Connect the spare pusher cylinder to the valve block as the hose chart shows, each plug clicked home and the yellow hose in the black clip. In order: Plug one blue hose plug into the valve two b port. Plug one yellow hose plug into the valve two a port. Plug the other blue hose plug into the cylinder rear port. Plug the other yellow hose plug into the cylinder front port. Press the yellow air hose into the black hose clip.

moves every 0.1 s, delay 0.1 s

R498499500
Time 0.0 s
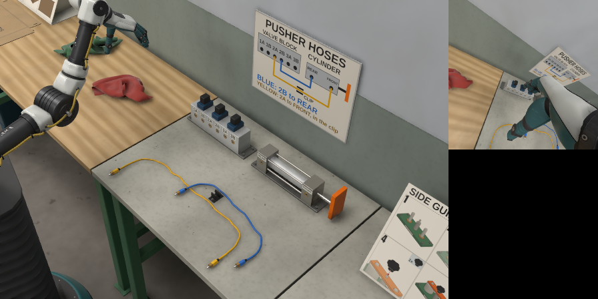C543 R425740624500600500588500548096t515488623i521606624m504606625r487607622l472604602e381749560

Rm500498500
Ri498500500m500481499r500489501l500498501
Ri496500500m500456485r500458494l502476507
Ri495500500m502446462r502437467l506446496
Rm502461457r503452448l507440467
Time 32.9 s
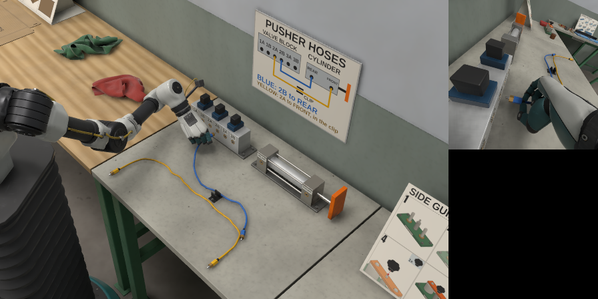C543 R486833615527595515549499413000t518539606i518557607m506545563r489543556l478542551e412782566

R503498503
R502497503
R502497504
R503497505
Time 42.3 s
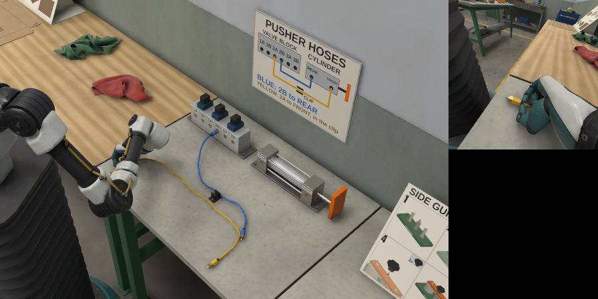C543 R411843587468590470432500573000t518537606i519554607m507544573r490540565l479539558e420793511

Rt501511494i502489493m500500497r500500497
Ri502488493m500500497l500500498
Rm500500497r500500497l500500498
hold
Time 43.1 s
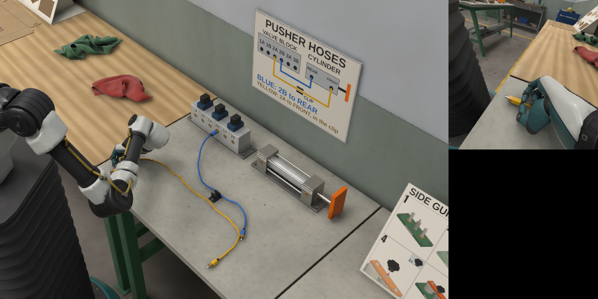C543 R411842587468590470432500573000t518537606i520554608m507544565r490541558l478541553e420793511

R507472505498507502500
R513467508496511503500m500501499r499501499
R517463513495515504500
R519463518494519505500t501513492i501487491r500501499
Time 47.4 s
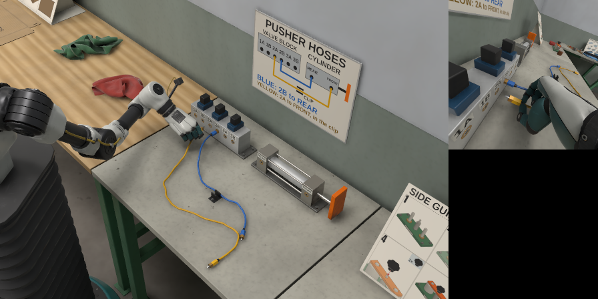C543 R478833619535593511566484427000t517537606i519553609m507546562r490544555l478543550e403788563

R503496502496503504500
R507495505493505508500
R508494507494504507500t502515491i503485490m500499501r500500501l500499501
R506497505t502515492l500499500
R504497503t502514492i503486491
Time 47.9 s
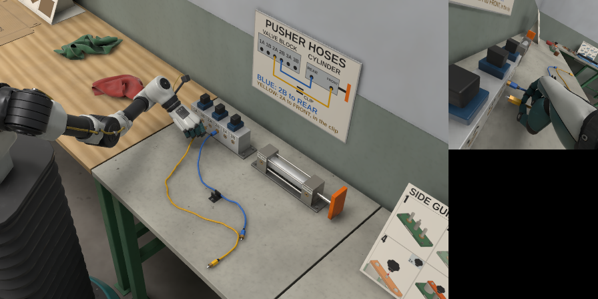C543 R480832621528596503564484425000t517537606i519553609m507545562r490544555l478542551e406780571

R503497502
R503497503
R502497505
R502497506
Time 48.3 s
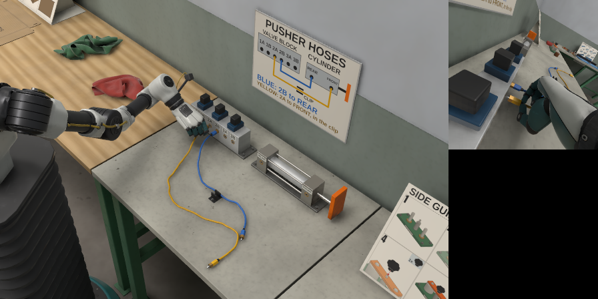C543 R482832622528596503564484425000t517537607i519553609m507545563r490544556l478542550e408777574

R503496507t502515491i503485490
R505496508t503518489i504483487
R506496509t504520487i505481485
R507495509t504522485i505479483
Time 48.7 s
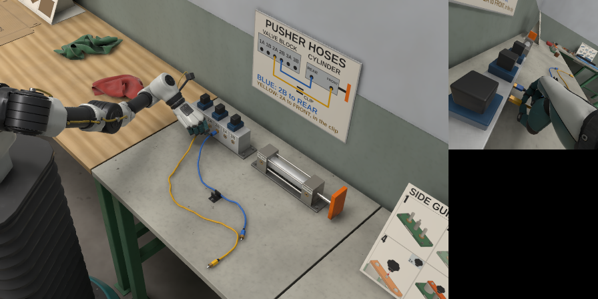C543 R483832623528596502563483424000t517537607i519553609m507545563r490544556l478542550e409773578

R507495509t505525483i506477481
R506495507t505527480i506475478
hold
hold
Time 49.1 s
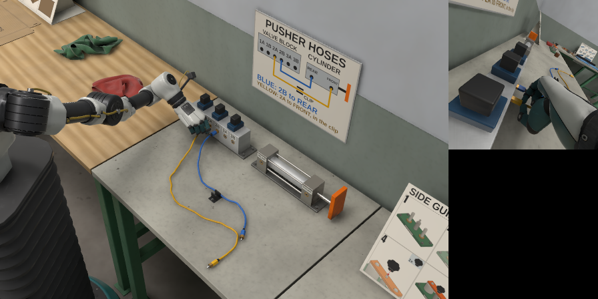C543 R484832624528596502563483424000t516538606i519554609m507545563r490544556l478542550e410768581

R500497501
R497497497
R496498496
hold
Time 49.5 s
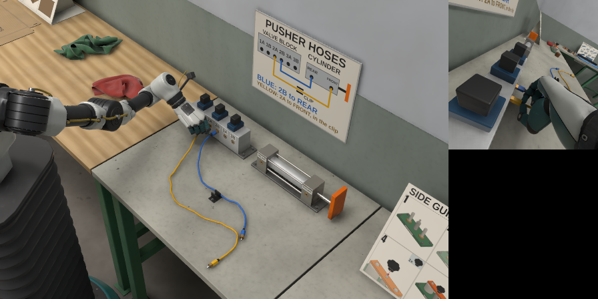C543 R484832624528596503564484425000t516538607i519553609m507545563r490544556l478542550e409773578

Rt505524482i506476480
R497498498t504521486i505479484m500501499r500500499
Rt503517489i504483488l500501499
R498498499t503515490i503485489l500501500
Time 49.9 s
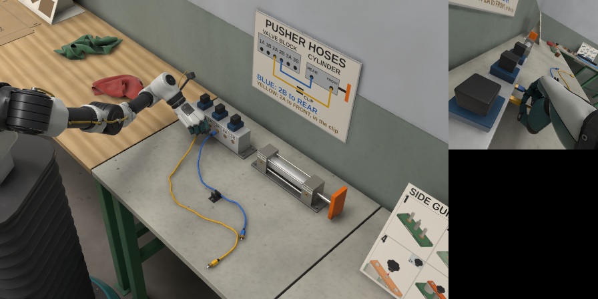C543 R484832624528596503564484425000t517538607i519553609m507545562r490544556l478542550e408774577

R499498500t502507495i502494494m500499505r500498504l501499503
R499498501t501498499i499504498m500496509r500497508l501497507
Rt501495500i499508499m500499508r500497510l501497508
Rt501494501i499508500m500500506
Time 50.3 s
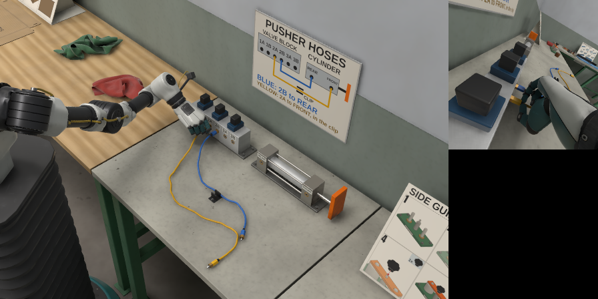C543 R484832624528596503564484425000t517537606i520555608m507543567r490541559l478540553e409773577

Rt500496501i499505501m500500502r500500502
Rt500499500i499501500m499500503r500500501l500500501
hold
R499496498t500497500i500503500
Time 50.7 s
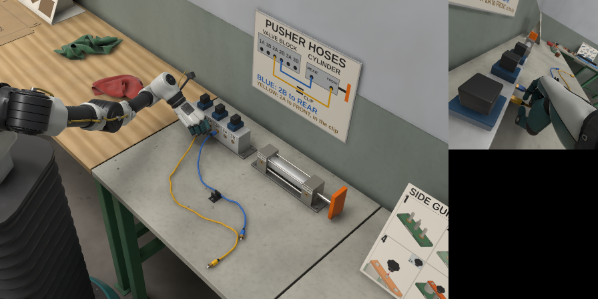C543 R484832624528596503564484425006t518532607i518562608m506543573r490540566l478539559e409773578

R497492497
R495486495501499500500
R492481492501496501500
R492479490502492503500
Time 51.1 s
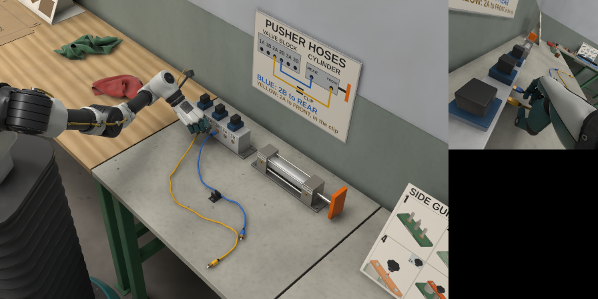C543 R483829623528596504565485425010t518529607i518565608m506543574r490540566l478539559e408776575

R492481489503486504500
R493484489504481505500
R495489490505476506500
R497493491506470507500
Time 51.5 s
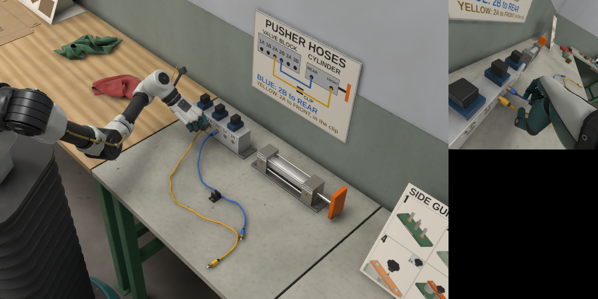C543 R479822620520597514580492441010t518529607i518565608m506543574r490540566l478539559e408787562

R498496492506465508500
R497496492505462507500
R497496492503459507500
R496497492501458506500
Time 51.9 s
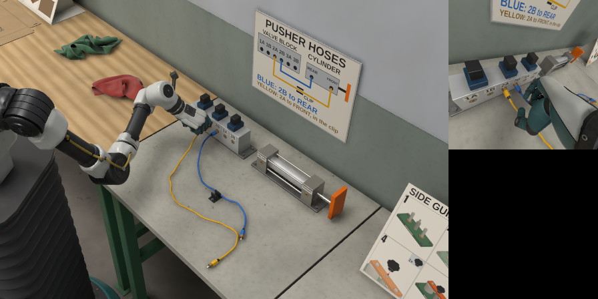C543 R478821617499597526599505487010t518529607i518565608m506543574r490540566l478539559e414793541

R495497492500457505500
R493498491500455505500
R493499488499455505500
R492500486499454505500
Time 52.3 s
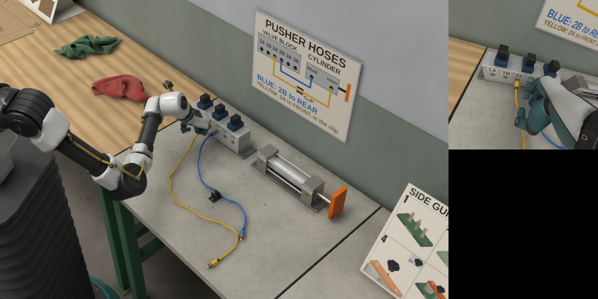C543 R475821613478596517587512548010t518529607i518565608m506543574r490540566l478539559e429787521

R491500483499456505500
R490501480500456504500
R489501477501458504500
R489502475502459504500
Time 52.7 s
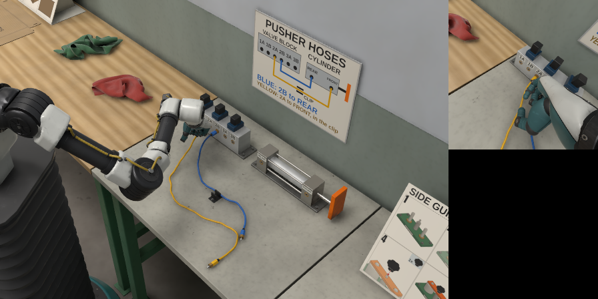C543 R470822605467594497540516590010t518529607i518565608m506543574r490540566l478539559e442773511

R489503472503461504500
R488504470504462505500
R489505469504464505500
R489505468504465506500
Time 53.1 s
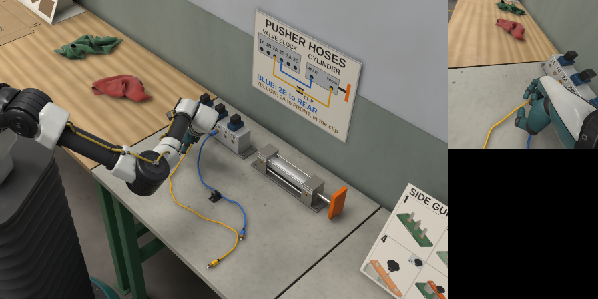C543 R465824593468593483486513598010t518529607i518565608m506543574r490540566l478539559e448765508

R489506467504467506500
R489506468503470507500
R490506470502472506500
R490505473501474506500
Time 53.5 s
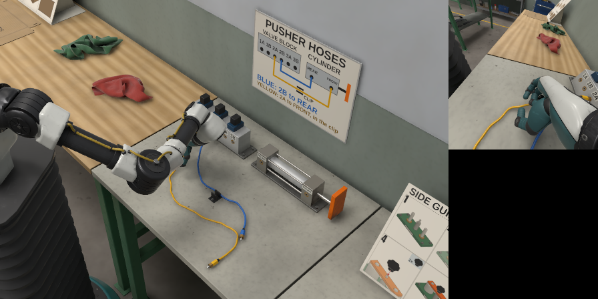C543 R460827580470592474443504582010t518529607i518565608m506543574r490540566l478539559e448764509

R491505475500477504500
R492505479499480503500
R493504482499483502500
R494503486499486501500
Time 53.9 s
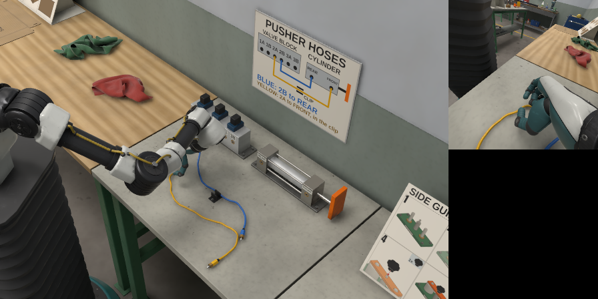C543 R457830570475591466420500560010t518529607i518565608m506543574r490540566l478539559e446768511

R496501492499492500500
R498499497499497500500
hold
hold
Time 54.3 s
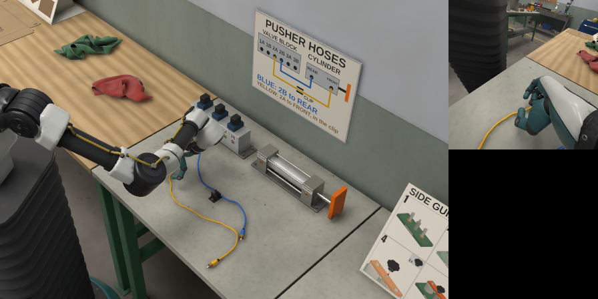C543 R456831567478590463414500551010t518529607i518565608m506543574r490540566l478539559e445770512

hold
hold
hold
R498499501
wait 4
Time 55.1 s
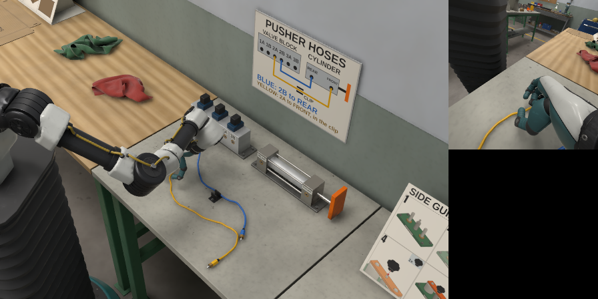C543 R456831567478590463414500552010t518529607i518565608m506543574r490540566l478539559e445770512

B498498501
B496495503
B494493505
B491490507
B489488508
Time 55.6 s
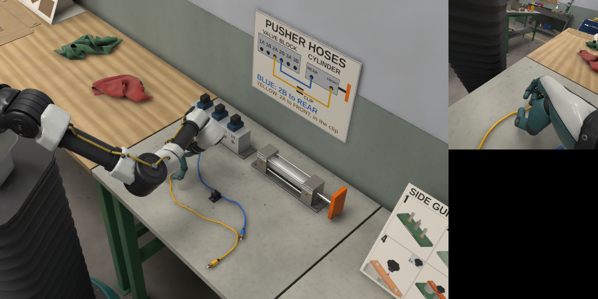C543 R457831566478590463414500551010t518529607i518565608m506543574r490540566l478539559e446770511

R499498499 B487485509
B485483511
B483481512
B481479514
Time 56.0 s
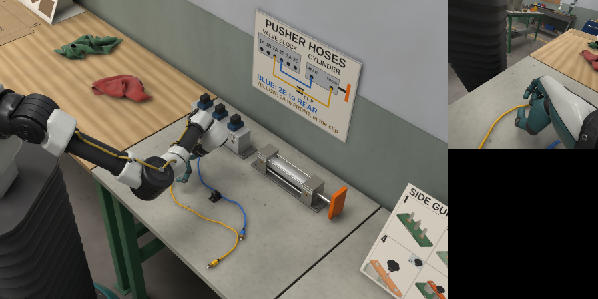C543 R460831563479590462413500548010t518529607i518565608m506543574r490540566l478539559e451770507

B479477515
B478475516
B476473517
B475472518
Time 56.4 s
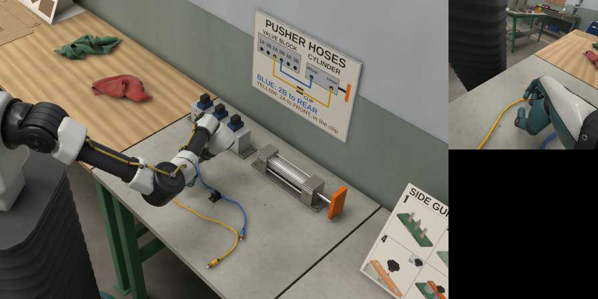C543 R466831557481590461410500545010t518529607i518565608m506543574r490540566l478539559e459770502

B474470519
B473469520
B472468521
B471467521
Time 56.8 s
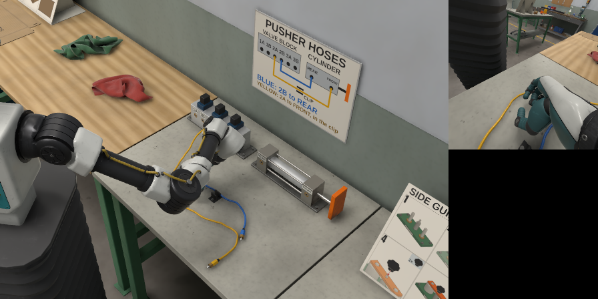C543 R473831551483590460408500539010t518529607i518565608m506543574r490540566l478539559e470770495

B471466521
B471466522
B470466522
B470466522
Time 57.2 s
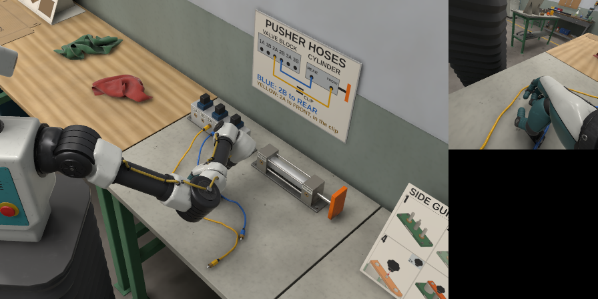C543 R483831544485590459406500533010t518529607i518565608m506543574r490540566l478539559e483770488

B471466521
B471466522
B471467521
B471468521
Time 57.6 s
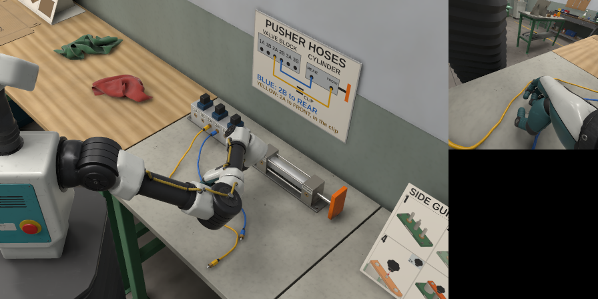C543 R492831538488590459404500527010t518529607i518565608m506543574r490540566l478539559e496770482

B473469520
B474470519
B475472518
B476473517
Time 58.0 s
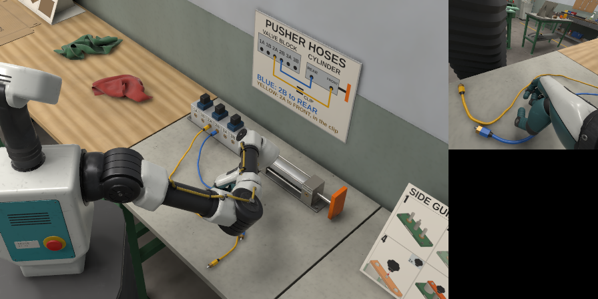C543 R502831532491590458402500521010t518529607i518565608m506543574r490540566l478539559e509770477

B478474517
B480476515
B481479514
B483481512
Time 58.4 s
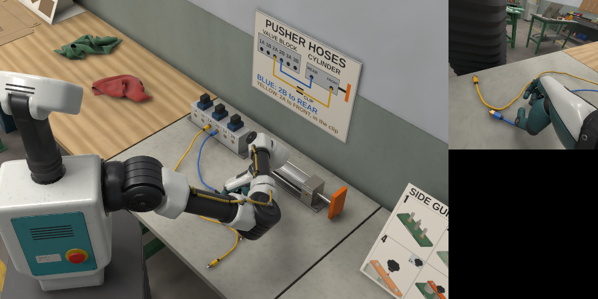C543 R510831529493590458401500516010t518529607i518565608m506543574r490540566l478539559e519770474

B485483511
B487485510
B488487509
B491490506
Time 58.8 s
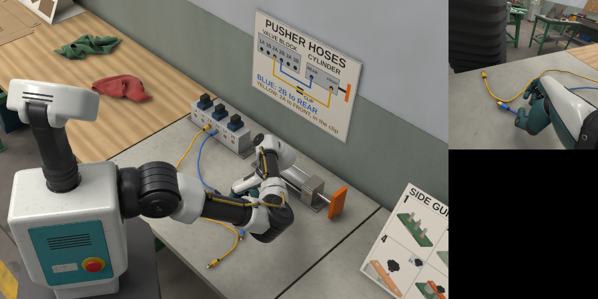C543 R515831526494590457401500513010t518529607i518565608m506543574r490540566l478539559e527770472

B493493504
B496495503
hold
hold
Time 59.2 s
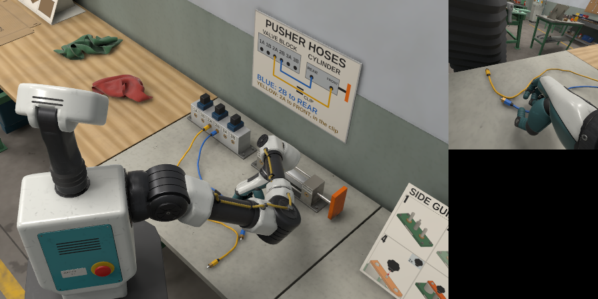C543 R518831525495590457401500512010t518529607i518565608m506543574r490540566l478539559e530770471

hold
hold
hold
R498503495
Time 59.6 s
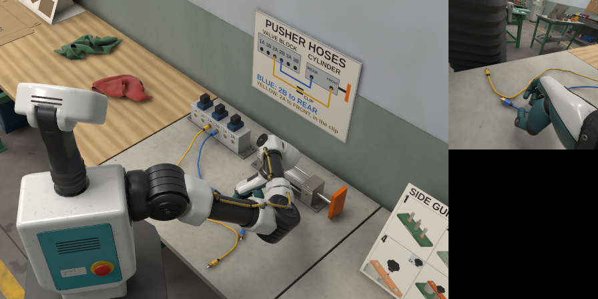C543 R517831526495590457401500512010t518529607i518565608m506543574r490540566l478539559e530770471

R497508490
R496515486500499500500
R495519486
R496519489
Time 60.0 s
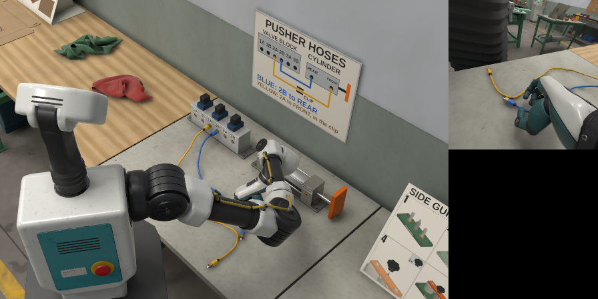C543 R517835522495590457401500511010t518529607i518565608m506543574r490540566l478539559e530771468

R498516493t500505500i500495500
R498512497
R498508499i500495500
R499504500i501494500
